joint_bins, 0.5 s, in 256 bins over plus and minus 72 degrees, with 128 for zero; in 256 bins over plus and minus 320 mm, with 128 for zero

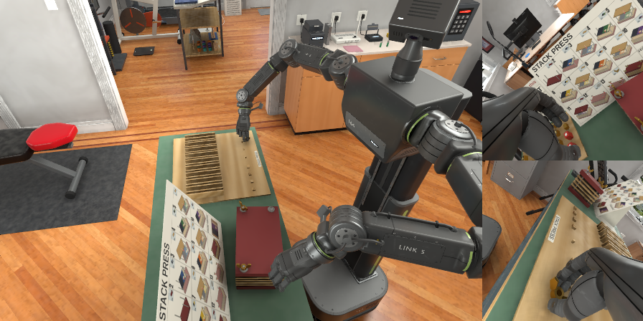R joints 54 84 -103 74 155 -48 -116, 338 -501 20, 0 0 -100, 45 89 0, 15, tips 13 25 104, 20 51 106, 6 54 105, -9 34 56, -18 33 50. L joints 98 70 -100 109 71 -55 36, 541 303 267, 0 0 -100, -99 17 0, 34, tips 12 -16 104, 17 -62 106, 4 -62 105, -11 -63 102, -23 -65 92. Torso joints 847. Base. Camera 744 572 922, -24 -70 -68, -94 35 -2

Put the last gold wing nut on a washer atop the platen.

128 128 128 128 128 128 128 17 128 131 127 128 127 128 128 126 127 128 128 128 128 128 128 128 128 128 128 128 128 128 108 128 128 128 128 128 128 128 128 128 128 128 128 128 128 128 128 128 128 128
